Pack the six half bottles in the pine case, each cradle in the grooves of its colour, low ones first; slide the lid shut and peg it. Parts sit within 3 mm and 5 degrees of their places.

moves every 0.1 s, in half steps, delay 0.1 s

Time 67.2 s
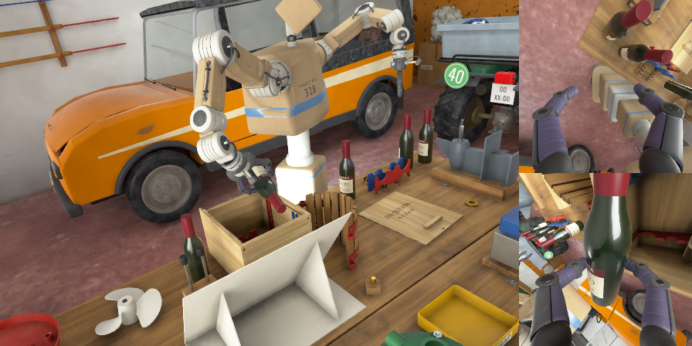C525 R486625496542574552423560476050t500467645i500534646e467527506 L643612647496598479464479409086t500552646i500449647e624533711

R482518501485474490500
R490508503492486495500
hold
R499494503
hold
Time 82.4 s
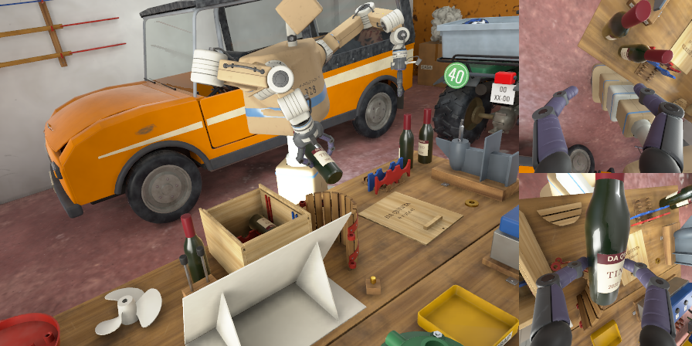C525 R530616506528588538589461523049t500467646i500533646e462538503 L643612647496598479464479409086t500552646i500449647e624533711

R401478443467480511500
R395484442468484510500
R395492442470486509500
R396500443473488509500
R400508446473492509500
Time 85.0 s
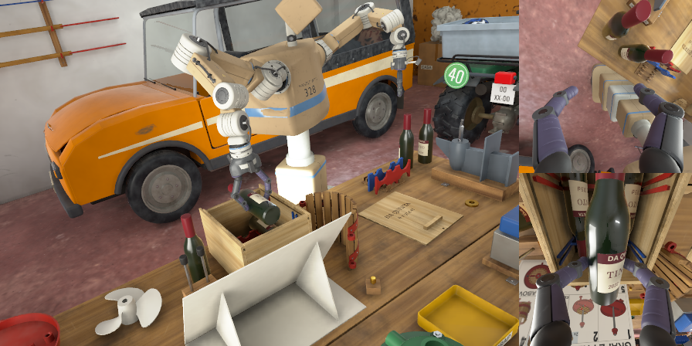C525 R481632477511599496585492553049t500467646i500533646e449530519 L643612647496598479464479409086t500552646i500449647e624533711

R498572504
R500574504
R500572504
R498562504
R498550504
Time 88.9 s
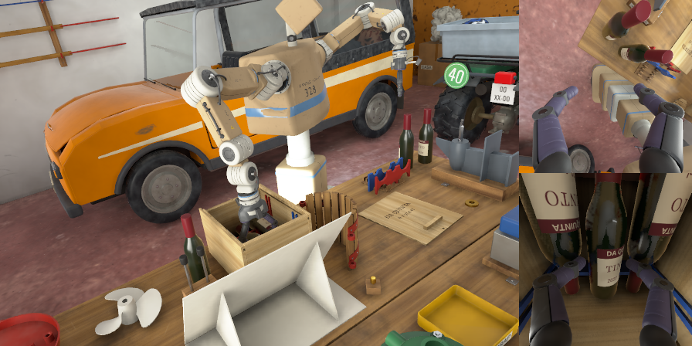C525 R481665477510599496585493553064t500460646i500540646e454549505 L643612647496598479464479409086t500552646i500449647e624533711

R500406500t500503500
R501386502t500494500i500507500e479442547
R501378506t500490500i500511500
R505378513501498495500
R524408544508492481500t500495500
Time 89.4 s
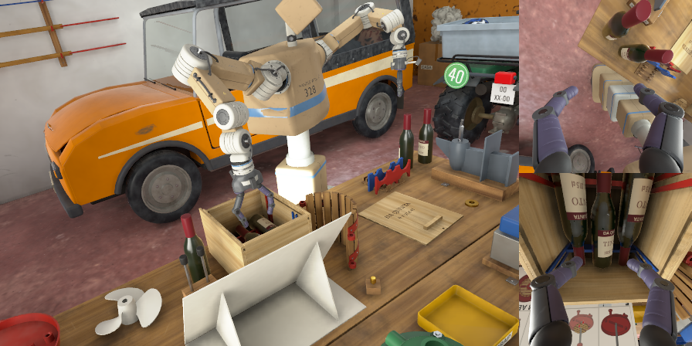C525 R481639477511599495585493553073t500454646i500544647e448534516 L643613647496598479464479409086t500552646i500449647e624533711

R546440577513484467500
R562470596514474457500
R566494603514466454500i500501500
R567506600513458452500
R569510596512452453500
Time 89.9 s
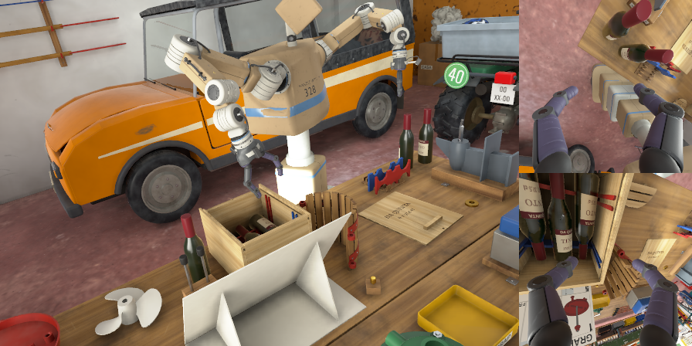C525 R494626497538592509568465565084t500449646i500550646e440530531 L643612647496598479464479409086t500552646i500449647e624533711

R568514590508450455500
R565514585506448459500
R562514577501446462500
R560516573498444466500
R557514568497444467500
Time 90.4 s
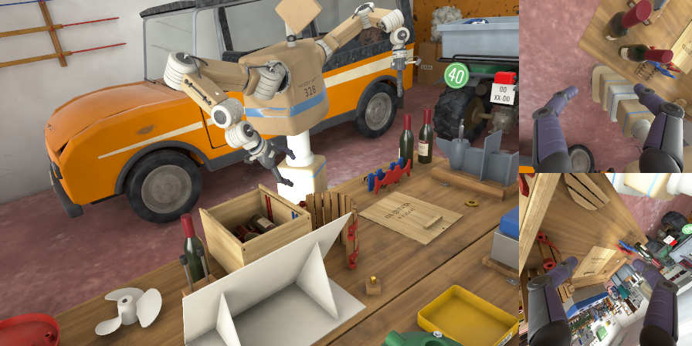C525 R512629522559571539513444581084t500449646i500550647e438541525 L643613647496598479464479409086t500552646i500449647e624533711

R557514564493442469500
R558514561491442473500
R559514560489442474500
R558512554486444476500
R560510553483442475500
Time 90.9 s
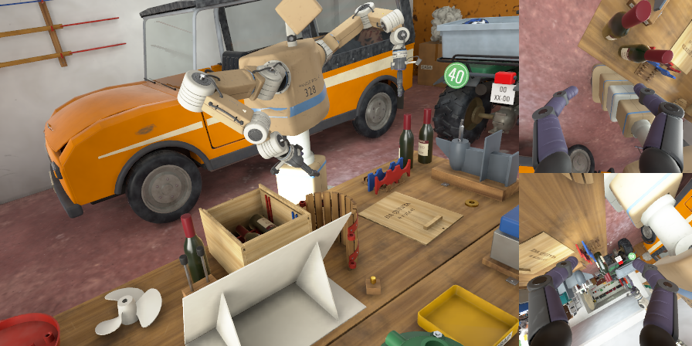C525 R528634539547559566454453575084t500449646i500550647e451554505 L643612647496598479464479409086t500552646i500449647e624533711

R557508548480444479500
R557508545478444478500
R559508539474444480500
R558506535473444481500e629544467
R556504527469446484500
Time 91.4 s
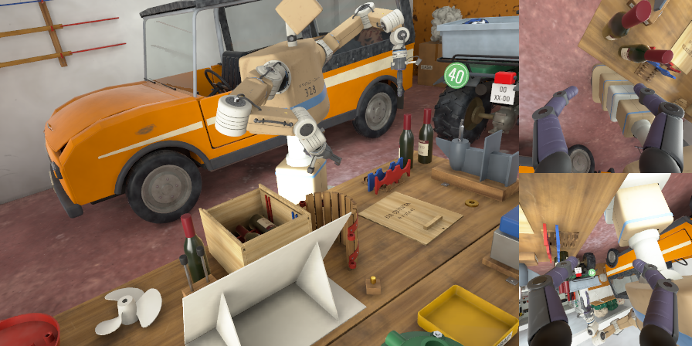C525 R544637552521565573413479544084t500449646i500550647e477571491 L643612647496598479464479409086t500552646i500449647e624533711

R552502520466448483500
R549502512465450484500
R546502503460450484500
R540500492459452485500e621466519
R535502484457452486500e606444525
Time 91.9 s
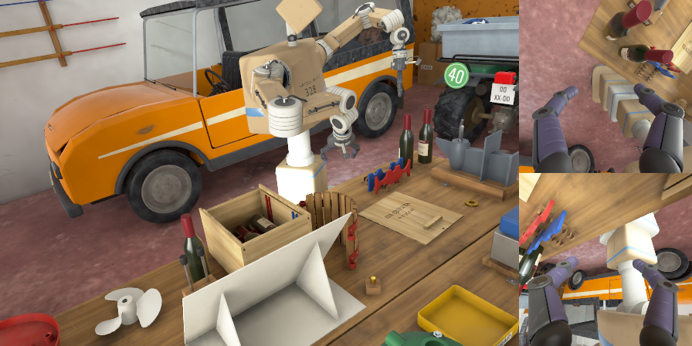C525 R558639556500584555400501499084t500449646i500550647e512574490 L643613647496598479464479409086t500552646i500449647e624533711

R528506476457454486500e592430529
R521510469456456485500e575424536
R514522466456460485500e567438537
R509536464458464488500e561462540
R503542475470476492500e546496531
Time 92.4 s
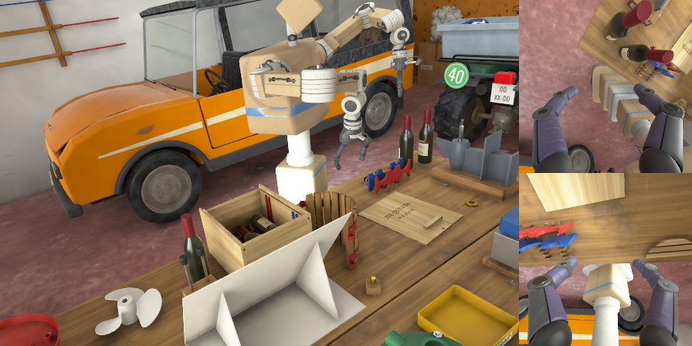C525 R565643548497599515411504455084t500449646i500550647e535557498 L643613647496598479464479409086t500552646i500449647e624533711

R499542487484486496500e527518514
R497524495493494497500
R496508498
hold
hold
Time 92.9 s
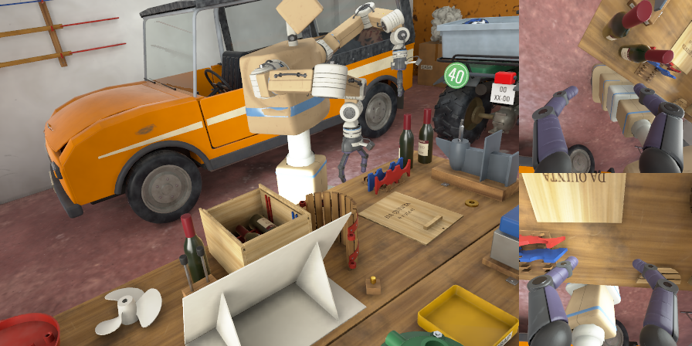C525 R566652543500600500417500444084t500449646i500550647e542558503 L643613647496598479464479409086t500552646i500449647e624533711

hold
hold
R496498500
hold
hold
R497498499
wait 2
B502503500
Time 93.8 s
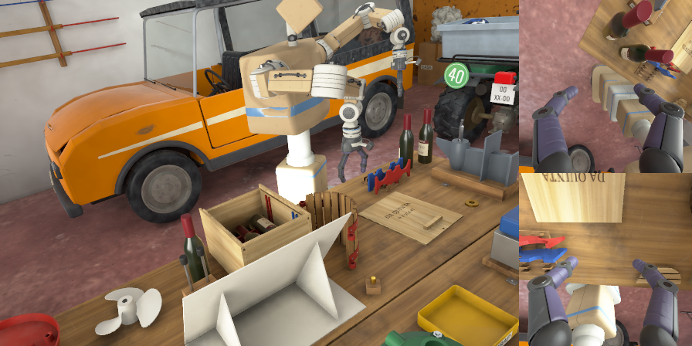C525 R566652543500600500417500444084t500449646i500550647e541558503 L643613647496598479464479409086t500552646i500449647e624533711

B506511500
B513523500
B519534500
B524543500
B528549500
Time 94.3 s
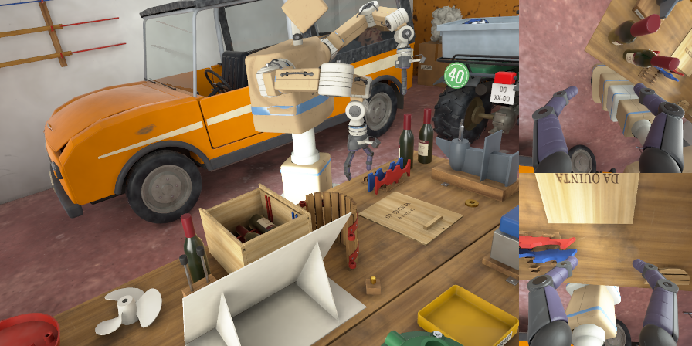C525 R574652548501600500417501444084t500449646i500550647e550558509 L651612652496598480464480409086t500552646i500449647e633533717

B530552500
B530553501
B527548501
B524542500
B519534500
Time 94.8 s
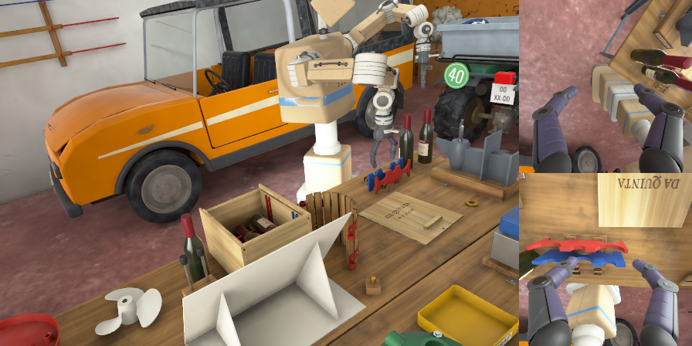C525 R602652566500600500417500444084t500449646i500550647e577558525 L679613670496598479465479409086t500552646i500449647e659533734

B513523500
B506510500
hold
hold
hold
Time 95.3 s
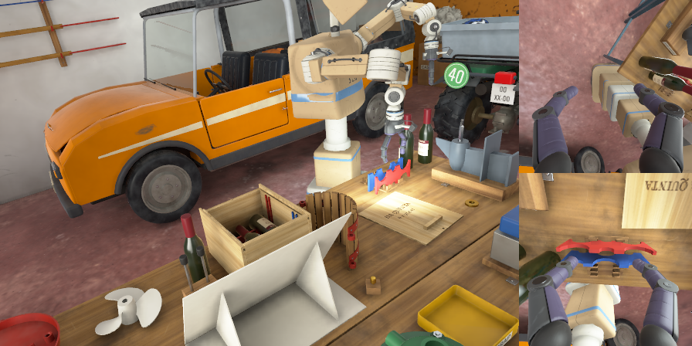C525 R612652572500600500417500444084t500449646i500550647e586558531 L688612677496598479464479409086t500552646i500449647e670533741

hold
hold
hold
hold
R495522499
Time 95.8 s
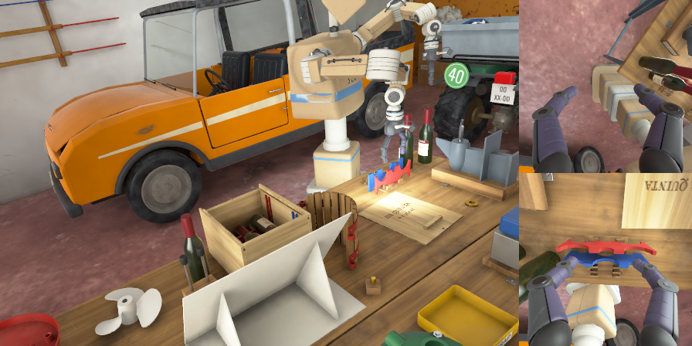C525 R612652572500600500417500444084t500449646i500550647e587558532 L689613677496598479464479409086t500552646i500449647e670533741

R495546499
R496550500
R496542500
R496534500
R496528500
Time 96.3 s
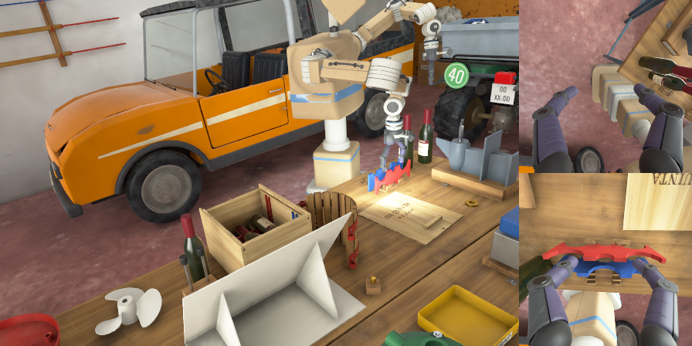C525 R611662572500600500417500444084t500449646i500550647e588566532 L688613676496598479464479409086t500552646i500449647e670533741

R497514499
hold
hold
Rt500505500i500495500
hold
Ri500495500
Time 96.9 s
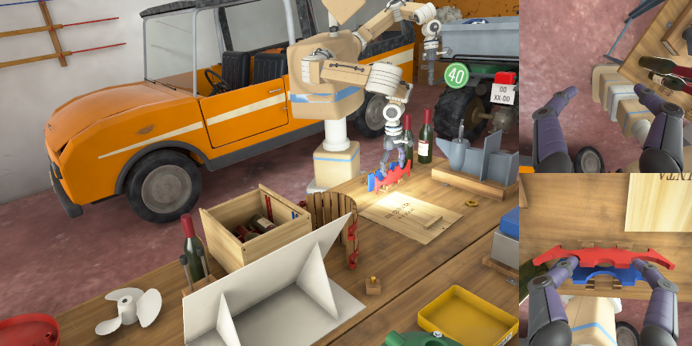C525 R611666572500600500417500444080t500451646i500548646e588569533 L688613677496598479464479409086t500552646i500449647e670533741

Rt500502500i500495500
Ri500495500
Rt500502500i500495500
Rt500501500i500495500
Rt500504500i500492500
Rt500506500i500491500
hold
Rt500507499i500491499
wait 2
R498476501t500506500
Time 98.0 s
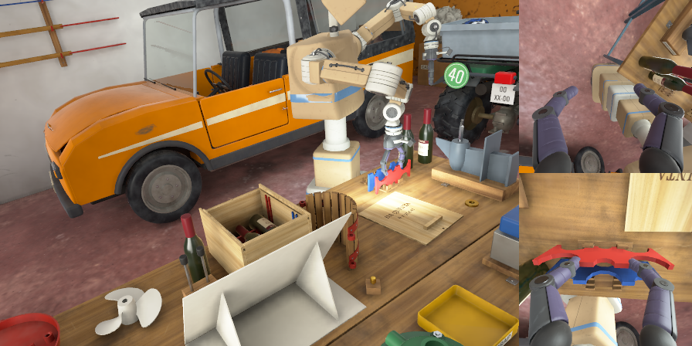C525 R611666572500600500417500444070t500455646i500541647e588569532 L688613677496598479464479409086t500552646i500449647e670533741

R498450501500498500500
R498428501498498501500t500508500i500489499
R498412501501502502500
R492406507514514508500t500509499i500486498e469436484
R486406511530528515500t500510499i500485498
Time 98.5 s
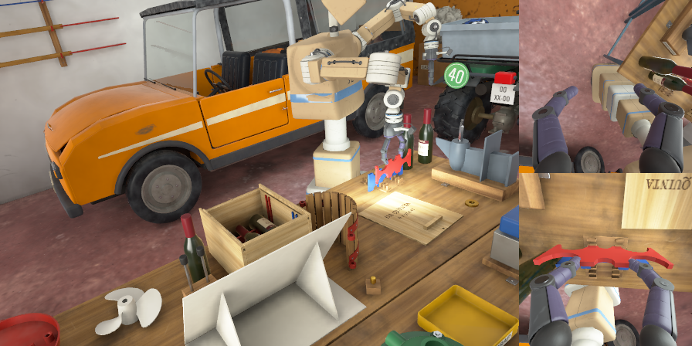C525 R611651572500600500417500444068t500456646i500541647e587559532 L688613677496598479464479409086t500552646i500449647e670533741

R478422511540538520500t500511499i500483498
R476440507545542520500t500512499i500482497
R474448504546544519500t500513499i500481497 L497498499
R472454500546544519500t500514499i500479497
R470462497546544519500
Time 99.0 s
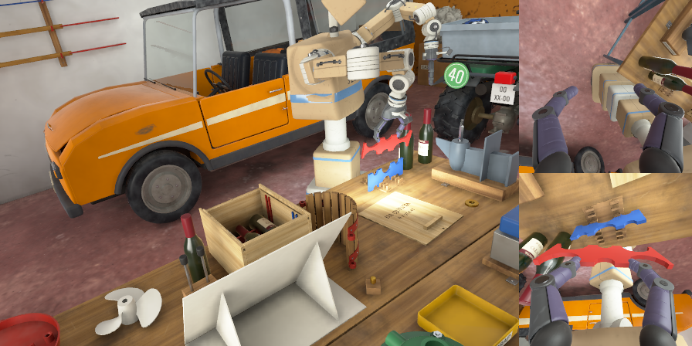C525 R606632576491593536403500475067t500456646i500540646e568553522 L688613676496598479464479409086t500552646i500449647e670533741

R466464494545544517500t500516498i500477496
R464468491543544517500t500517498i500475495
R462470488543546517500
R459470485543546517500t500518497i500473494
R452472482541548515500
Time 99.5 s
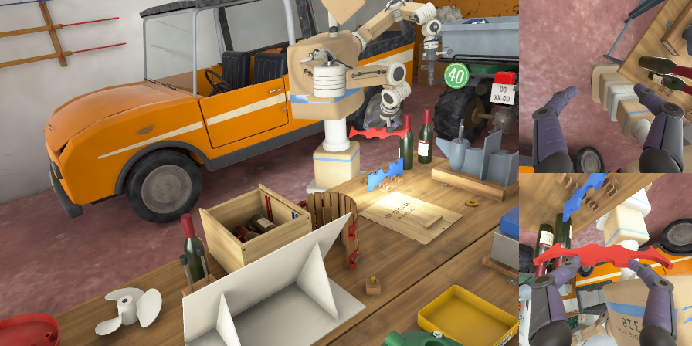C525 R598622574501569572402486515067t500457646i500540646e541561517 L688613676496598479464479409086t500552646i500449647e670533741

R450474479540548516500
R445474475538550517500
R439476469535550516500
R433478463534552514500
R429478459533552515500e397506573
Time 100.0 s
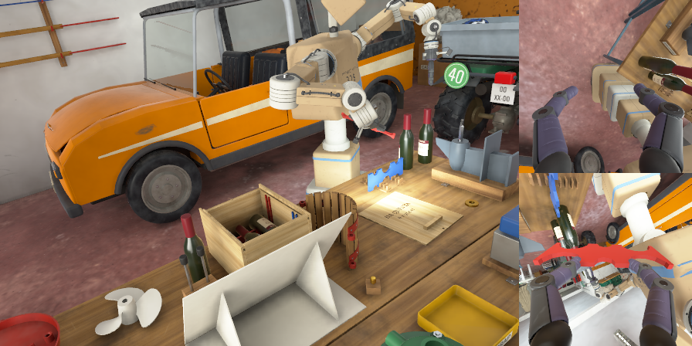C525 R584614567532541585422460548067t500457646i500540646e508566526 L688613676496598479464479409086t500552646i500449647e670533741

R421480454531552516500e408506581
R412482446527554519500e419498586
R406484440524552521500
R401484436519550524500
R396486432515550526500
